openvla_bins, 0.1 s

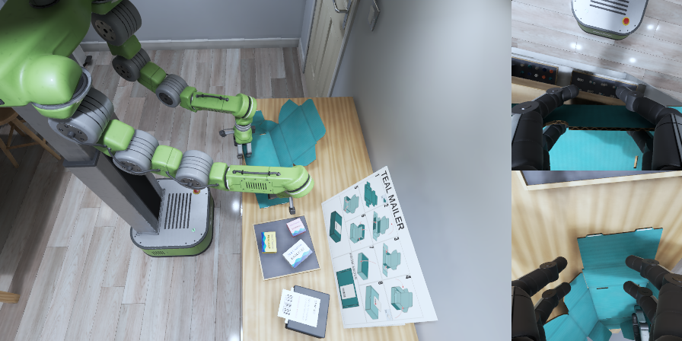R 104 75 1073, -6 17 98, -99 11 -8, 71, tips 19 -43 147, 18 43 146, -18 43 146, -18 -43 146. L -59 -91 1215, -7 52 85, -23 -84 49, 44, tips 18 30 146, 18 -30 146, -18 -30 146, -18 30 147. Base. Camera 1867, -1 -51 -86

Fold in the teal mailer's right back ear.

137 125 138 129 126 123 143 128 128 128 128 128 128 128 128 128 128 128 128 128 128 128 128 128 128 88 128 128 128 128 128 128 128 128 128 128 128 128 128 128 128
